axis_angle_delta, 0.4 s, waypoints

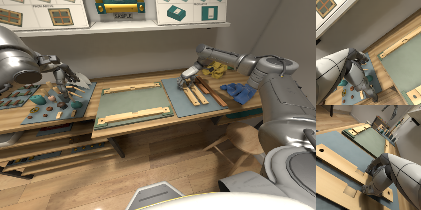R 700 -359 31, 0 0 -100, 1 100 0, 43, tips 14 22 134, 25 80 135, 6 81 135, -12 83 131. L 614 278 201, 0 0 -100, -100 0 0, 104, tips 9 10 133, 25 -112 135, 6 -113 135, -11 -113 131. Base. Head -13 46. Camera 134 -19 495, 67 -16 -72, -23 -97 0

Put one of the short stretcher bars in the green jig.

right position: 0.0 0.2 -0.3; rotation: 0.04 -0.97 0.23 0.1; gripper: 4.4; thumb: 0.0 -0.1 0.0; index: 0.0 -0.1 0.0; middle: 0.0 -0.1 0.0; ring: 0.0 -0.2 0.0
left position: 0.0 0.0 0.0
base: 0.0 0.0 0.0
